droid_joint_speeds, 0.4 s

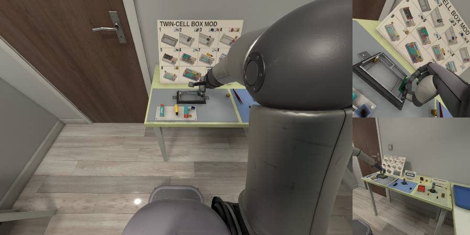R joints 152 -10 -3 105 55 -12 -42, 567 -113 52, 5 8 -100, 100 -3 5, 1, tips 14 29 90, 16 47 91, 5 37 53, -9 36 47. Torso joints 595. Base. Camera 123 0 455, 58 1 -82, 1 -100 0

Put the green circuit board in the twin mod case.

[-0.06, 0.09, 0.07, 0.02, -0.01, 0.12, -0.05, 1.00, 0.000, 0.000, 0.000, 0.000, 0.000, 0.000, 0.000, 0.000, 0.000, 0.000, 0.000, 0.000, 0.000, 0.000, 0.000, 0.000]
